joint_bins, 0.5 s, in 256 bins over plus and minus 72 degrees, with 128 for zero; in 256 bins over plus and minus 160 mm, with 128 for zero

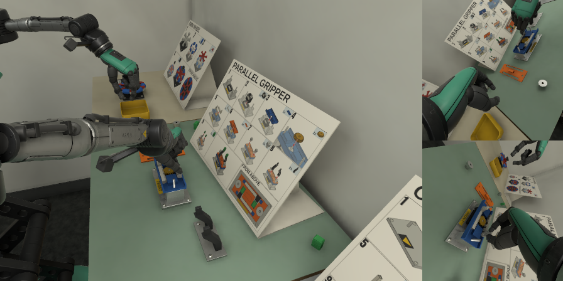R joints -53 141 47 113 97 -14 -31, 506 -34 906, 44 4 -90, 1 100 5, 0, tips 15 37 124, 16 57 125, 6 45 63, -10 43 56, -22 42 51. L joints 93 93 -78 133 87 -58 12, 416 260 980, 0 0 -100, -87 50 0, 9, tips 14 -30 124, 15 -63 126, 6 -44 74, -10 -40 66, -22 -40 59. Torso joints 228. Base. Camera 406 -577 1342, 27 79 -55, 95 -31 2

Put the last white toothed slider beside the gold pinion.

128 129 128 128 127 129 129 1 128 128 128 128 128 128 128 128 128 128 128 128 128 128 128 128 128 128 128 128 128 128 22 128 128 128 128 128 128 128 128 128 128 128 128 128 128 128 128 128 128 128
